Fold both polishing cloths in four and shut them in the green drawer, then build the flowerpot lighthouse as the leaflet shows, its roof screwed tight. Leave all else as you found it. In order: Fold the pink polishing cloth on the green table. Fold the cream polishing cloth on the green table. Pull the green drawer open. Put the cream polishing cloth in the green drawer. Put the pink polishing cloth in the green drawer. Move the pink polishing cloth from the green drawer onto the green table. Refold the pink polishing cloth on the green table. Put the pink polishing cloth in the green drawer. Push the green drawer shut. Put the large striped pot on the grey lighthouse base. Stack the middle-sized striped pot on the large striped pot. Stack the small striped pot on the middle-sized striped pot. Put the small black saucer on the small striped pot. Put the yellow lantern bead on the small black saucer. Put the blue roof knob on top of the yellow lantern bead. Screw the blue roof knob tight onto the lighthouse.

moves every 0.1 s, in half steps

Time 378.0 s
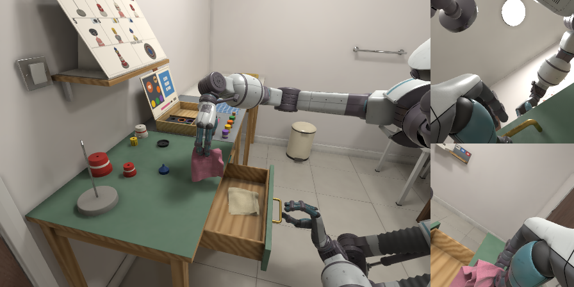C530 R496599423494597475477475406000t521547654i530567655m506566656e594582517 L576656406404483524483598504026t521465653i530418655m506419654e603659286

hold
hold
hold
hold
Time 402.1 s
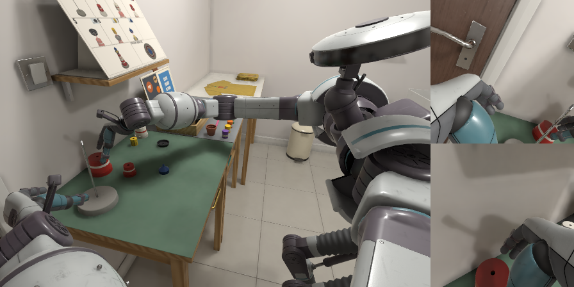C530 R396614438456587478457500590085t521506653i530611655m506612654e518589501 L406599359504550586600502494092t521498653i530386655m506386654e516563236

R479534489i500501500e491512482
R483530490t500497500e494512485
R491516496
hold
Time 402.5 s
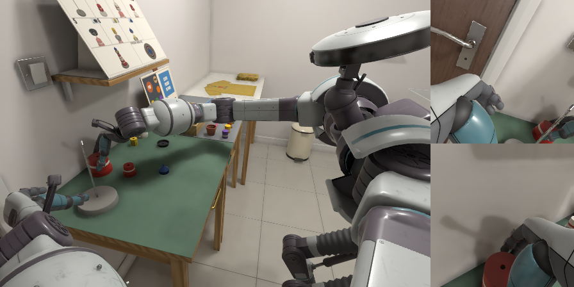C530 R393620436455587478457500590086t521505653i530612655m506611654e516591497 L406599359504550586600502494092t521498653i530386655m506386654e516563236

hold
R500500500t500502500i500499500m500498500
Rt500505500i500496500m500495500
Rm500495500
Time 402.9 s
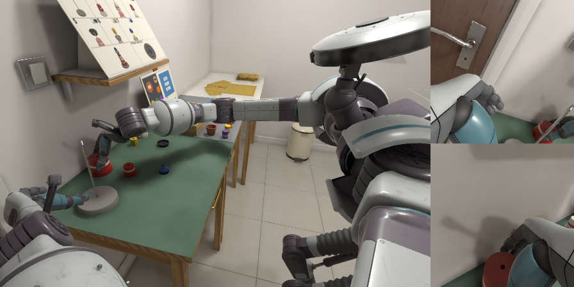C530 R393620436455587478457500590083t521506653i530611655m506609654e516591497 L407599359504550587600502494092t521498653i530386655m506386654e516563236

Rt500505500i500496500m500495500
Rt500504500i500495500m500495500
Rt500504500m500495500
Rt500504500i500495500m500495500
